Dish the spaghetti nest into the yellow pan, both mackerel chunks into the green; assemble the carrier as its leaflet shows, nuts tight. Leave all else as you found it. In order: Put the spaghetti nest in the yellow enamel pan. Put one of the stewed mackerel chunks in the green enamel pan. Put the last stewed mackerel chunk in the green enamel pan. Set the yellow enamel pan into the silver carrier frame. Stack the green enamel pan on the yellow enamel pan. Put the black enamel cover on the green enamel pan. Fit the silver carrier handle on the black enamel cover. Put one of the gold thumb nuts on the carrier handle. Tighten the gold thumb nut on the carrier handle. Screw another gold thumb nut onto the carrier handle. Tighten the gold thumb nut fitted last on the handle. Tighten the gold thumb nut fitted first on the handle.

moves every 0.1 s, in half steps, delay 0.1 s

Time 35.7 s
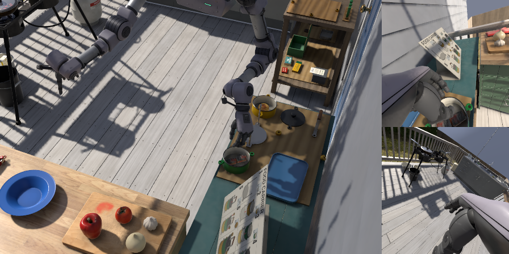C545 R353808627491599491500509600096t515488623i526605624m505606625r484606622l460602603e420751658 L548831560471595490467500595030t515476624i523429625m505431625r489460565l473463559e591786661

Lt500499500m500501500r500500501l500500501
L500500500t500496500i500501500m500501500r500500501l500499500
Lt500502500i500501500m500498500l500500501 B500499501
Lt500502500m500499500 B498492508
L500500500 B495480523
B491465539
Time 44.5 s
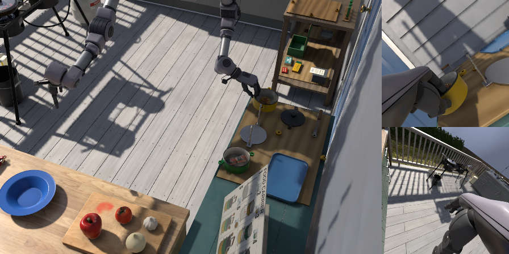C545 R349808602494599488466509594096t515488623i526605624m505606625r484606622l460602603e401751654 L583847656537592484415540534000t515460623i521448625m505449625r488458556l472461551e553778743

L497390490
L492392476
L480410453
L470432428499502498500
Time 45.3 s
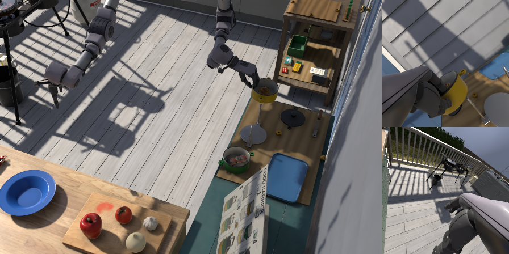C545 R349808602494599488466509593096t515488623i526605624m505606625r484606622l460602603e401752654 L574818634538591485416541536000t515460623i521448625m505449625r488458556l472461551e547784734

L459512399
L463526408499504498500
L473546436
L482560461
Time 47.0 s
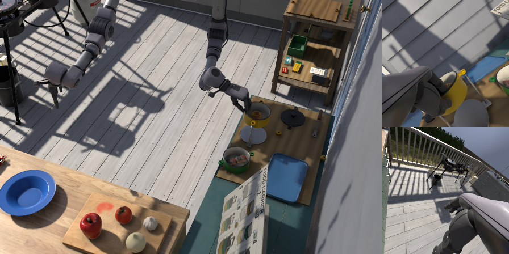C545 R349808602494599488466509594096t515488623i526605624m505606625r484606622l460602603e401751654 L565834611539590483418543537000t515461623i521448625m505449625r488457556l472460551e535792709

L500510500
L500510500499502498500
L500510500
L500510500
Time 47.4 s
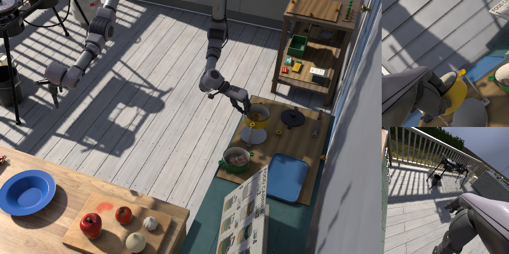C545 R349808602494599488466509594096t515488623i526605624m505606625r484606622l460602603e401751654 L565836611539590482418543538000t515461623i521448625m505449625r488457556l472460551e535792709

hold
hold
hold
L500516500
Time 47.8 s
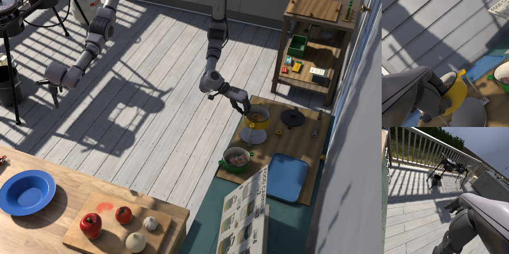C545 R349808602494599488466509594096t515488623i526605624m505606625r484606622l460602603e401751654 L565837611539590482418543538000t515461623i521448625m505449625r488457556l472460551e535792709

L500536500
L500552500
L500558500
L500562500
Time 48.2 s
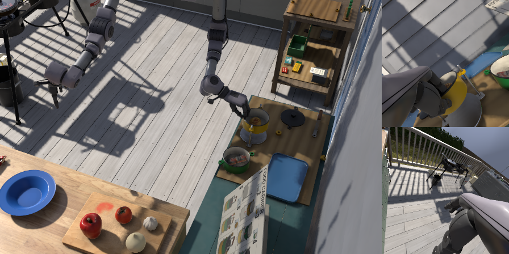C545 R349808602494599488466509594096t515488623i526605624m505606625r484606622l460602603e401752654 L565847611540590482418544538000t515461623i521448625m505449625r488457556l472460551e535792707

L500560500
L500548500
L500538500
L499526498
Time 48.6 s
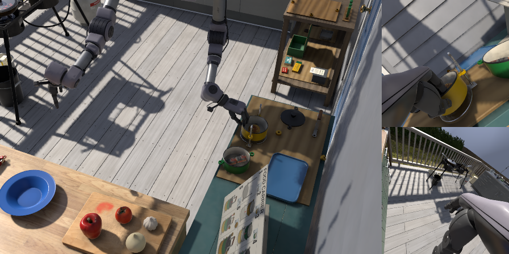C545 R349808603494599488466509593096t515488623i526605624m505606625r484606622l460602603e401752654 L565857611540590482418544538000t515461623i521448625m505449625r488457556l472460551e535792703

L500518500502500499500
L500508500
L500502500500500500500
hold
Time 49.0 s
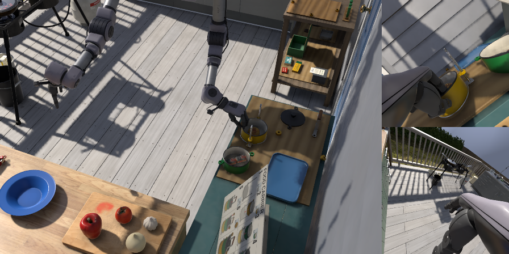C545 R349808602494599488466509593096t515488623i526605624m505606625r484606622l460602603e401751654 L565860611540590482418543538000t515461623i521448625m505449625r488457556l472460551e535792701

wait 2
L500502500500500500500t502482493i499510496m500510494
Lt500501500i500501500m500501500
Li500499500m500499500
hold
Lt500500499i500500499m500499499
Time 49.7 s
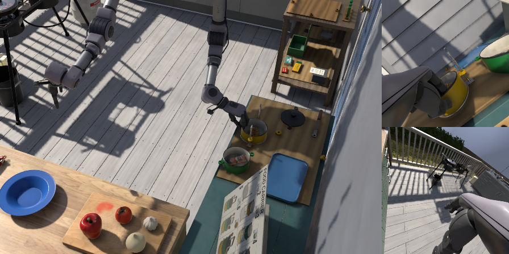C545 R350808602494599488466509593096t515488623i526605624m505606625r484606622l460602603e401751654 L565860611539590482418543538001t515463623i521446625m505447625r488457556l472460551e535792701

Lt500501500i500499500
Lt500505500i500495500m500495500
Lt500510501i501489500m500488500r500502505l500501504
Li501491500r500503506
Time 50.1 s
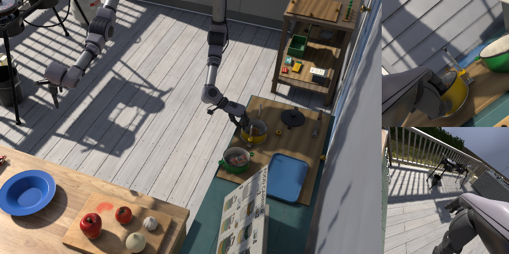C545 R349808602494599488466509594096t515488623i526605624m505606625r484606622l460602603e401752654 L565860611539590482418543538007t515466623i521443625m505444625r488457556l472460551e535792701

Lt500504501m500494500r500503507l500501504
Lr500501505l500501504
Lt500498500r500500504l500501504
L500490500t500499500l500501503
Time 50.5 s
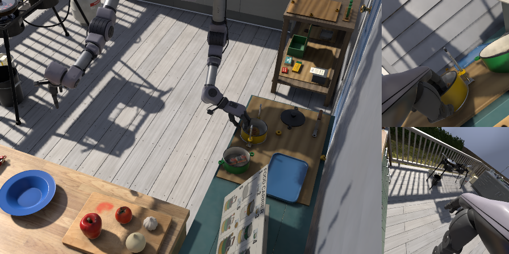C545 R349808602494599488466509593096t515488623i526605624m505606625r484606622l460602603e401751654 L565860611539590482418543538021t515471624i522436625m505436625r489460565l473462558e535792701

L500472500
L496452495500502500500t500504500i500496500m500496500
L491438484500506500500
L480442463500516500500m500496500
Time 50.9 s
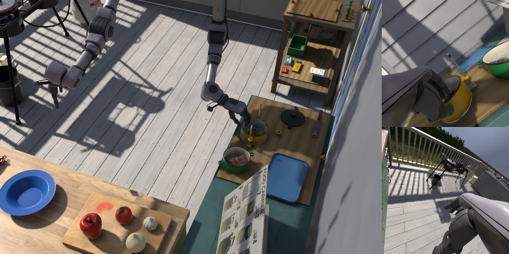C545 R350808602494599488466509594096t515488623i526605624m505606625r484606622l460602603e401751654 L564853610539590482419543539024t515473624i522434625m505434625r489460566l473462559e535792704

L466460436501526502500
L457480417501534502500
L455492411501536502500
L455498411500538500500
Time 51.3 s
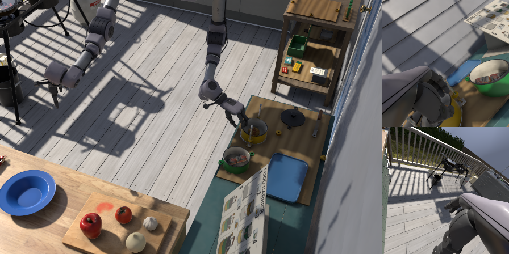C545 R349808602494599488466509593096t515488623i526605624m505606625r484606622l460602603e401752654 L556846594533591475429542556028t515475624i522432625m505431625r489460566l473462559e533792698

L455500411501538502500
L458506419500534503500
L464516430500528503500
L472524448500520503500
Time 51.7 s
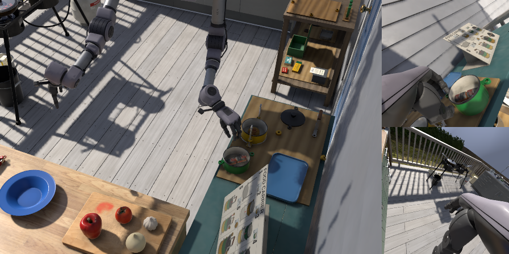C545 R349808602494599488466509593096t515488623i526605624m505606625r484606622l460602603e401752654 L548847579527591469442541570028t515475624i522432625m505431625r489460566l473462559e533791690

L481526464501514502500
L491518481
L498510494
L499502498
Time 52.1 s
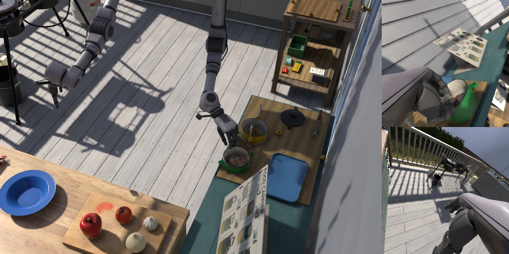C545 R349808602494599488466509593096t515488623i526605624m505606625r484606622l460602603e401752654 L544851572523591467448540575028t515475624i522432625m505431625r489460566l473462559e532790682

hold
hold
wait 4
L501514502
L501530502498502501500
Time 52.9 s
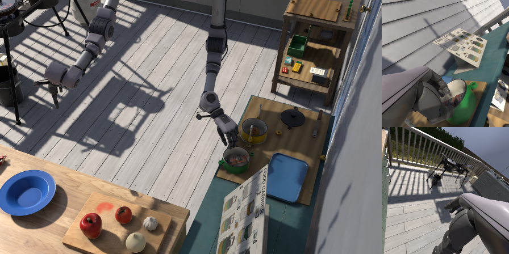C545 R349808602494599488466509593096t515488623i526605624m505606625r484606622l460602603e401751654 L544851572523591467448540575028t515475624i522432625m505431625r489460566l473462559e532790682

L501540502
L500540500
L498534501
L500528500
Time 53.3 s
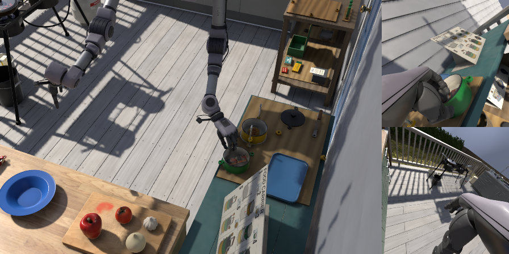C545 R349808602494599488466509594096t515488623i526605624m505606625r484606622l460602603e401752654 L544859572523591466448541575028t515475624i522432625m505431625r489460566l473462559e533789678

L501518502
hold
hold
Lt500499500m500501500
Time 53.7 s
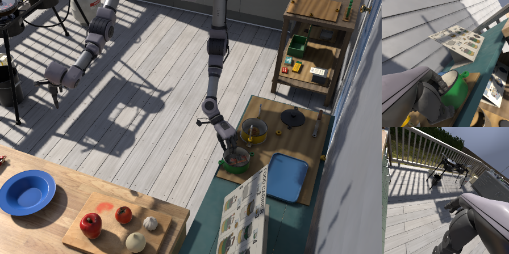C545 R349808602494599488466509593096t515488623i526605624m505606625r484606622l460602603e401752654 L544862572523591466448541575028t515475624i522432625m505431625r489460566l473462559e533789677

Lt500496500i500504500m500504500
hold
Lt500496500i500504500m500504500
Lt500497500i500504500m500504500
Lt500497500i500504500m500504500
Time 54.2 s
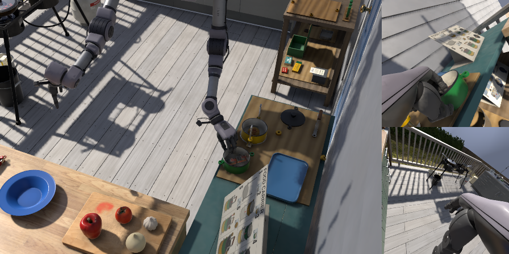C545 R349808602494599488466509593096t515488623i526605624m505606625r484606622l460602603e401751654 L545862572523591466448541575020t515470624i522436625m505435625r489460566l473462559e533789677

Lt500497500i500504500m500505500
Lt500497500i500504500m500505500
Lt500497500i500504500m500505500
Lt500497500i500504500m500505500
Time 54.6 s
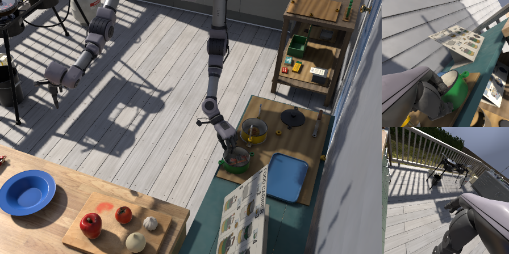C545 R349808602494599488466509593096t515488623i526605624m505606625r484606622l460602603e401751654 L545862572523591466448541575011t515467624i522441625m505441625r489460566l473462559e533789677

Lt500497500i500504500m500505500
Lt499497500i500504500m500505500
Lt499497500i500505500m500504500
Lt500501500i500502500m500501500
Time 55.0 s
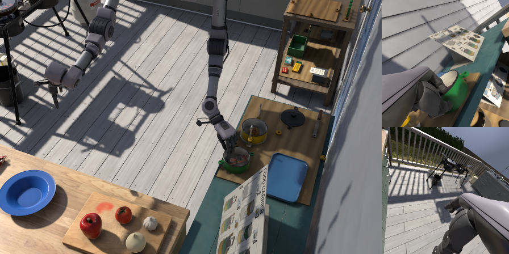C545 R349808602494599488466509593096t515488623i526605624m505606625r484606622l460602603e401751654 L545862572523591466448541575002t515464624i521446625m505447626r489460566l473462559e533789677

Lt502486495i500506497m500507496r500500499l500500499
Lt504472487i499513494m500513492r500500497l500500498
Lt506463480i499517491m500518489
Lt505465481m500517489r500500497l500500498
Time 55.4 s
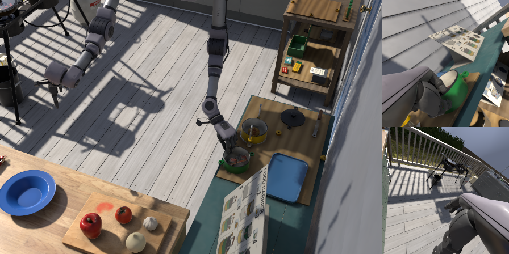C545 R349808603494599488466509594096t515488623i526605624m505606625r484606622l460602603e401752654 L544862573522591466448540575000t515461623i521447625m505448625r489460564l473462558e533789677

Li499518491m500519488r500500497l500500498
Ll500500498
Lr500500497l500500498
L500494500
L500476500r500499497l500499498
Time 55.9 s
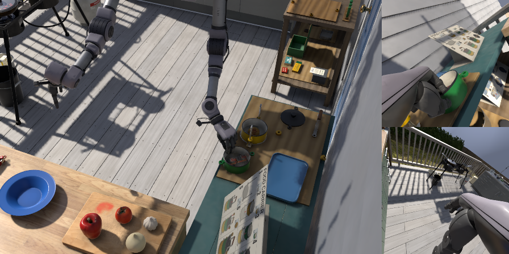C545 R349808602494599488466509594096t515488623i526605624m505606625r484606622l460602603e401751654 L544862572522591466448540575000t515460623i521447625m505448625r489460560l473462555e533789677

L500454500
L499428498499500498500
L499408498t506466482r500499499l500499498
L499390498
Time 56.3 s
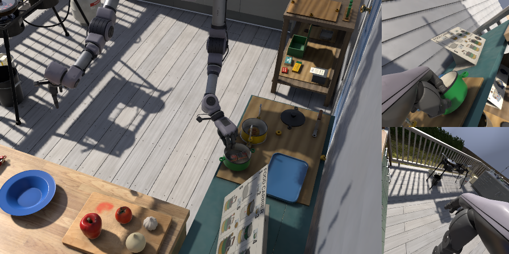C545 R349808603494599488466509594096t515488623i526605624m505606625r484606622l460602603e401751654 L545851572522591466448540575000t515460623i521447625m505448625r488459557l473461553e533790684

L501382502499498498500
L506380508499492498500i498519490r500499499l500499499
L511388519499486498500
L518416534499474498500
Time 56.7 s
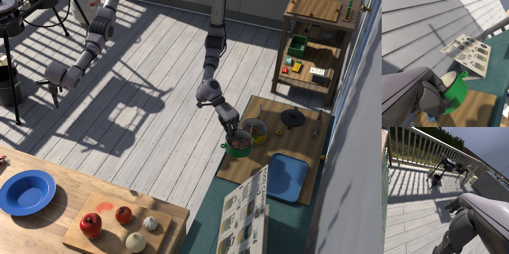C545 R349808602494599488466509594096t515488623i526605624m505606625r484606622l460602603e401751654 L545828574523592467446540574000t515460623i521447625m505448625r488458556l472460551e530791689

L527444547499464498500
L530476555499458498500
L533490555499458498500
L533498555500458497500
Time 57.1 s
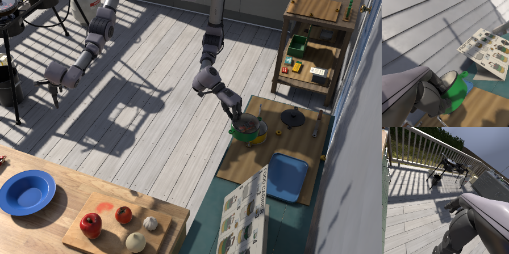C545 R349808602494599488466509594096t515488623i526605624m505606625r484606622l460602603e401751654 L550818582529592472432540561000t515460623i521447625m505448625r488458556l472460551e528791692

L532498554500458497500
L532498554499456498500
L532500554499456498500
L533506555500458497500
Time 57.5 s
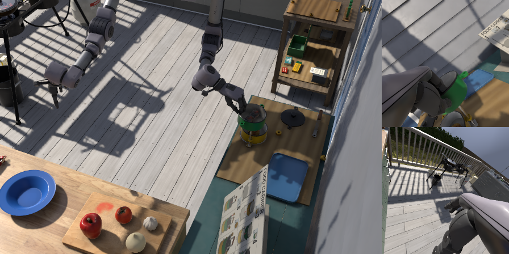C545 R349808602494599488466509594096t515488623i526605624m505606625r484606622l460602603e401751654 L556818594536592482417540539000t515460623i521447625m505448625r488458556l472460551e528791693

L531518552500460497500
L525542541500468497500
L517564527500478497500
L509560513500488497500
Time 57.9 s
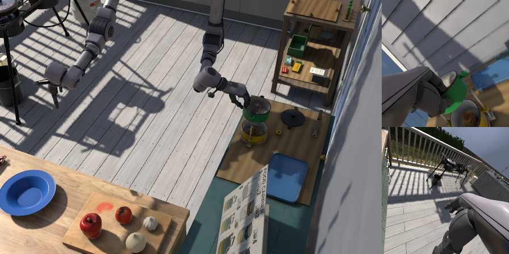C545 R349808602494599488466509593096t515488623i526605624m505606625r484606622l460602603e401752654 L563825606539592493409540514000t515460623i521447625m505448625r488458556l472460551e530792693

L504544505
L502522499
hold
hold
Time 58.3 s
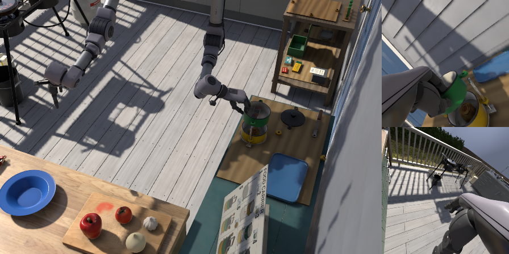C545 R349808602494599488466509594096t515488623i526605624m505606625r484606622l460602603e401752654 L564833607540591495409540510000t515460623i521447625m505448625r488458556l472460551e530792693

hold
hold
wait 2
L498500501500504497500
L498504501499506496500t507467482
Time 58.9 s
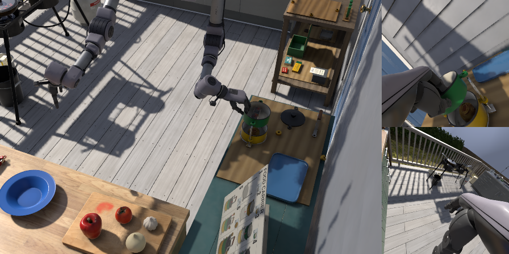C545 R349808602494599488466509594096t515488623i526605624m505606625r484606622l460602603e401751654 L564833607540591495409541511000t515460623i521447625m505448625r488458556l472460551e530792693

L498506501499506496500
L500504500499504496500
L500500500499504496500
L500500500500502497500
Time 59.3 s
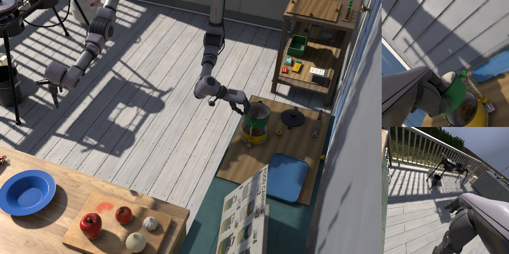C545 R349808602494599488466509594096t515488623i526605624m505606625r484606622l460602603e401751654 L563834607542590493411543514000t516460623i521447625m505449625r488458556l472460551e530792695

hold
hold
hold
hold
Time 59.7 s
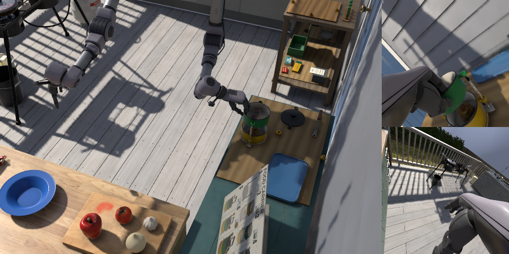C545 R349808602494599488466509593096t515488623i526605624m505606625r484606622l460602603e401751654 L563834607543590493411543515000t516460623i521447625m505449625r488458556l472460551e530792695

L500498500500502500500
L502498499502504499500
L503498500503506500500
L500498500503506500500
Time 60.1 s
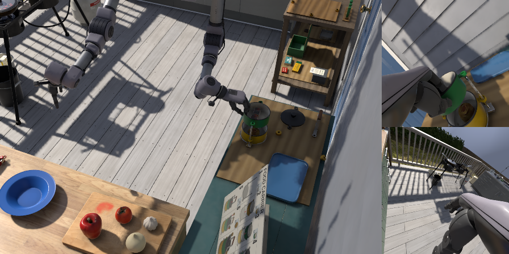C545 R349808603494599488466509594096t515488623i526605624m505606625r484606622l460602603e401751654 L564834607542590493411543517000t516460623i521447625m505449625r488458556l472460551e530792695

L500498500502504499500
hold
hold
hold
hold
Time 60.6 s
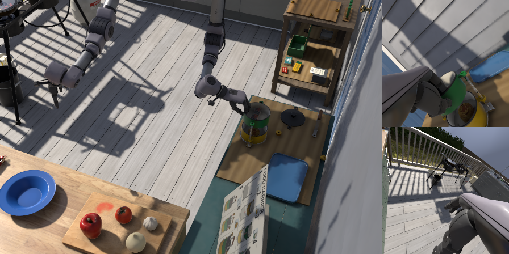C545 R349808602494599488466509594096t515488623i526605624m505606625r484606622l460602603e401751654 L564834607542590493412543519000t516460623i521447625m505449625r488458556l472460551e530792696

L500500500
L500506500
L500510503499502498500
L501510502
L500510500
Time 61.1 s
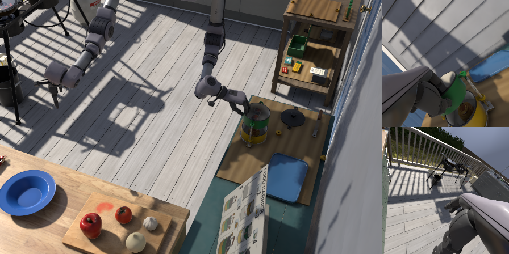C545 R349808602494599488466509594096t515488623i526605624m505606625r484606622l460602603e401752654 L564835607542590492412543520000t516460623i521447625m505449625r488458556l472460551e531792696

L499510498t505467482
hold
hold
hold
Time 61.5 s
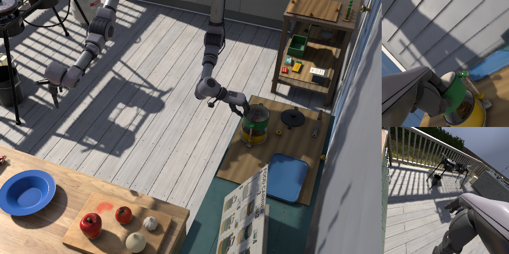C545 R349808602494599488466509594096t515488623i526605624m505606625r484606622l460602603e401751654 L563837607542590492412543520000t516460623i521447625m505449625r488458556l472460551e531792696

L502516499500500500500
L500534500
L500542500
L499536498
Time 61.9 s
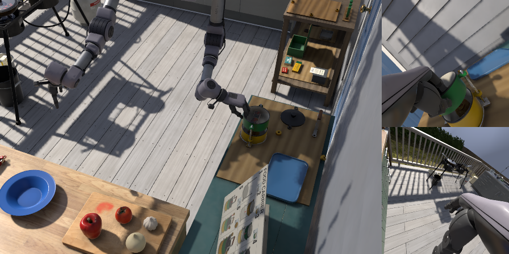C545 R349808602494599488466509593096t515488623i526605624m505606625r484606622l460602603e401752654 L564841607542590492412543520000t516460623i521447625m505449625r488458556l472460551e531792695

L500528500
L500518500
L500508500
hold
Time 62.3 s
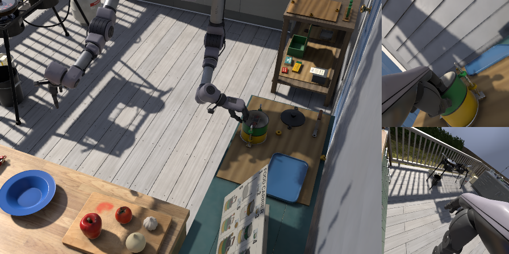C545 R349808603494599488466509594096t515488623i526605624m505606625r484606622l460602603e401751654 L564847607542590492412543520000t516460623i521447625m505449625r488458556l472460551e531792694

L500502500
hold
hold
L500498500
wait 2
L500500500
